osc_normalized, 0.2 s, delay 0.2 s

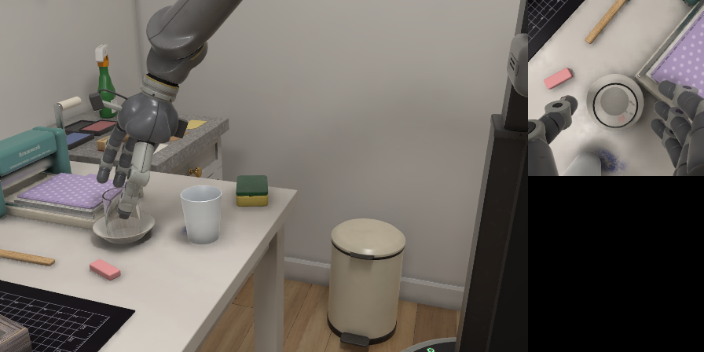R 299 -725 90, 24 -32 -91, -79 -61 1, 106, tips 0 -65 176, 30 64 178, 0 64 179, -30 64 178. Camera 1012 -217 448, -88 -30 -37, -33 95 0

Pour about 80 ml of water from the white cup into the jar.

[-0.063, 0.209, 0.090, 0.008, 0.001, -0.149, -0.53, 0.000, 0.000, 0.000, 0.000, 0.000, 0.000, 0.000, 0.000, 0.000, 0.000, 0.000, 0.000]
